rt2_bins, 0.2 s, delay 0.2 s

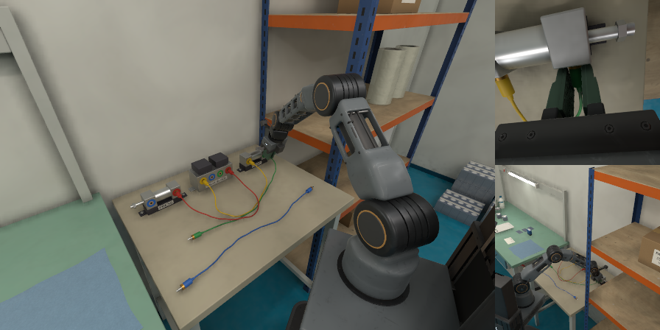R 497 -413 856, 34 -15 -93, -41 -91 0, 13. Base. Camera 162 455 1383, 38 -76 -53, -89 -45 -1

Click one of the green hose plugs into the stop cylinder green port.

0 128 128 128 128 128 128 178 128 128 128
